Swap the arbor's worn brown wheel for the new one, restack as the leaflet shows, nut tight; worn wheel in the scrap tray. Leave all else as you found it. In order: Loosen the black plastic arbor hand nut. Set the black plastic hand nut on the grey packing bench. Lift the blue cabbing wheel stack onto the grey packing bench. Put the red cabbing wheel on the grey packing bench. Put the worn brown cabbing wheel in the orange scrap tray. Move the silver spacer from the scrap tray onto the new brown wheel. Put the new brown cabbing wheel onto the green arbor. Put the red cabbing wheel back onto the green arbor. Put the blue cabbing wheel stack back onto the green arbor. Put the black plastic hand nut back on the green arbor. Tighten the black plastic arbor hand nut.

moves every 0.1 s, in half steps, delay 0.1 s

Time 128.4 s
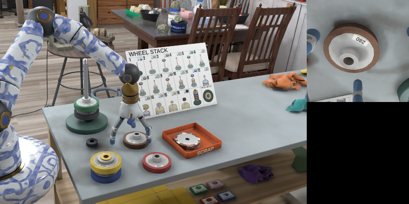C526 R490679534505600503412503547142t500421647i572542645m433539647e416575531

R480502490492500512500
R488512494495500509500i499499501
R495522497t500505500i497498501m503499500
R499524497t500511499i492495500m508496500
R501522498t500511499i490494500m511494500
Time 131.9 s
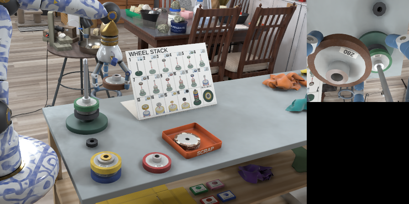C526 R466625545501600500402501519104t500435646i547527647m448533646e392555509

R446410531501480503500
R440418534499482502500
R433428540499486502500
R426452543499486502500
R424480544499484502500
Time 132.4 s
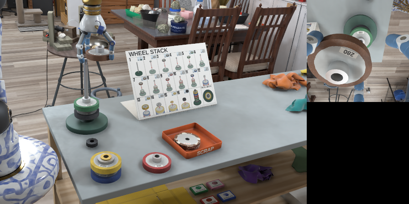C526 R449606554501600500400501504104t500435646i547527647m448533646e387551502

R440510534501486503500
R462530521501490503500
R484524510502494501500
R494508504
hold
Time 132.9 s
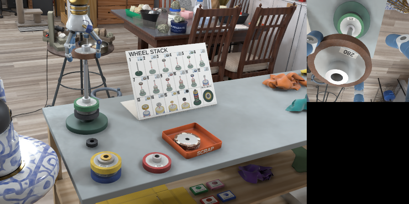C526 R440610560500600500400500496104t500435646i547527647m448533646e384551501

hold
R500510500
R500520500
R500520500e504498497
R500516500e505498496
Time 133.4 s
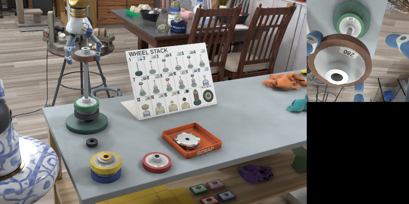C526 R440613560500600500400500496104t500435646i547527647m448533646e384551501

R501508498
hold
hold
R500508500
R500518500
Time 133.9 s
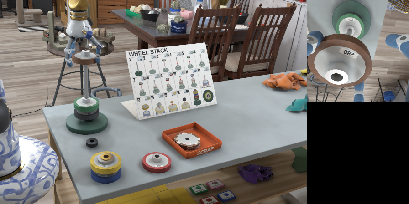C526 R440616560500600500400500496104t500435646i547527647m448533646e384551501

R500522500
R500518500
R501510498
hold
R500504500
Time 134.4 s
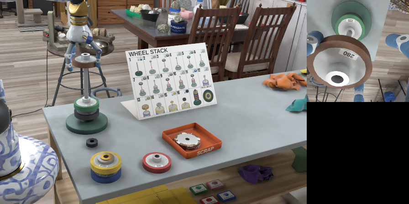C526 R440619560500600501400500496104t500436646i547527647m448533646e384551501

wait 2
R499502502
R500502504e505500503
R501502498e508498497
R503502495e505498494
R500498496e502498496
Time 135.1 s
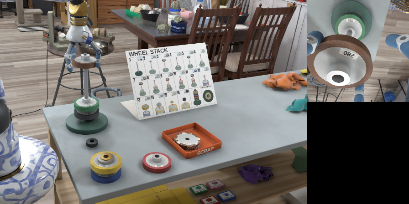C526 R440620560500600500400500496104t500436646i547527647m448533646e385551500

R496498498e500498500
R501498503e500500504
R505498503e503504508
R504500502e503502504
R500502500
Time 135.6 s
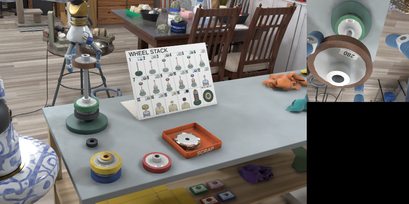C526 R440620560500600500400500496104t500436646i547527647m448534646e385551501

hold
hold
hold
R500514500504500497500
R501532498507500495500
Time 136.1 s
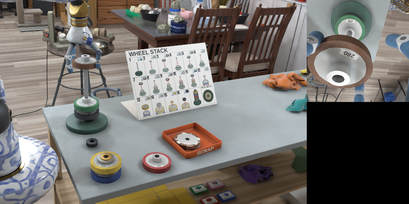C526 R440622560501600501400501496104t500436646i547527647m448534646e384551500

R499544497516500490500
R499550497527502487500
R501552494531502484500
R500554496529500483500
R497558501524500488500
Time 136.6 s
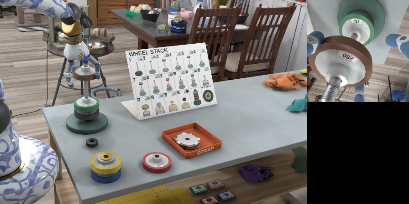C526 R440635560512597523401513498104t500437646i547527647m448534646e392546482

R496562503517500493500e513498491
R498564504509500496500e456506547
R501566503
R504556502501500498500
R503544499
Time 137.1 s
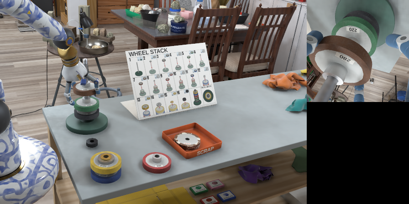C526 R440654561515594530401517498104t500435646i547527647m449533646e387548490

R501532498
R500522500
R500510500
hold
hold
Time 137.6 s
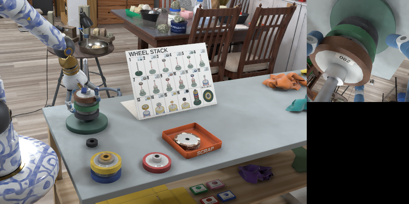C526 R440658561516594531401517498104t500435646i547527647m449533646e387549494

R500502500t500503501m503496501
Rt500501500m501498500
Rt500499500m499500500
Rt500499500i501501500m499501500
Rt500498500i502501500m498501500
R499496497t500498500i503502500m498501500
R491478482t500495500i507504500m495502500
R481464463t500492500i513507500m491503500e541480406
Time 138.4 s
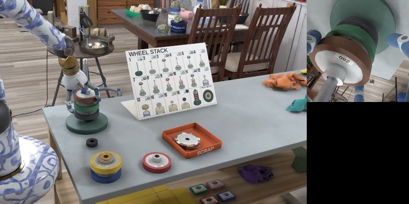C526 R439656559516594530401517498112t500431646i551529647m446535646e387548490

R487464455497502501500t500489500i516509499m487505500e582484384
R500468455496502503500t500491501i516509500m486506501e585496395
R516464455497504501500
R536470442492506503500t500497500i505503500m496501500
R562478435488508505500
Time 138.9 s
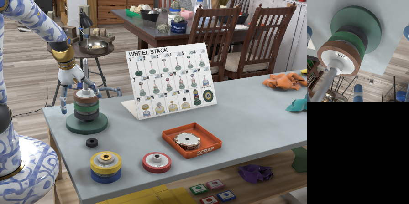C526 R443647544515595526401515501142t500419647i571541647m429541647e405546464

R577490434490508506500t500499500
R582498436491508504500
R584506437491508504500e511502505
R583512439491508504500e518502514
R584514442491508504500e537508503
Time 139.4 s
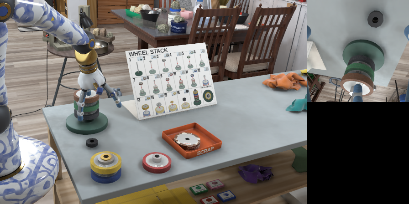C526 R463648528511598519401510507142t500418647i571541647m429541646e411548460

R585516443491508504500e556518491
R585520443491508504500
R584524442489508503500
R583526443489510503500
R585528444488510505500
